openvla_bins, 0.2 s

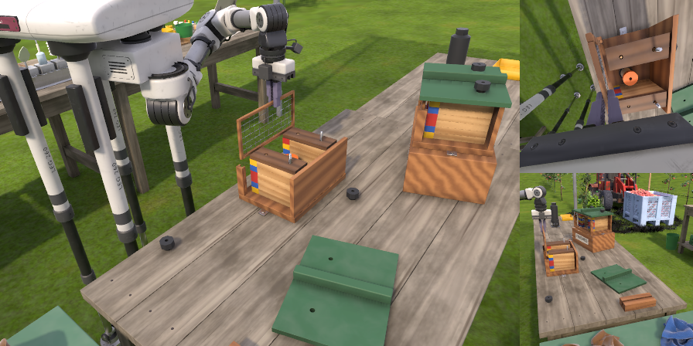R 41 -199 1123, 5 85 53, 78 30 -55, 7. Base. Camera 672, -5 -85 -53

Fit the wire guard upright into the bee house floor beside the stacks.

130 135 134 128 129 129 0 128 128 128
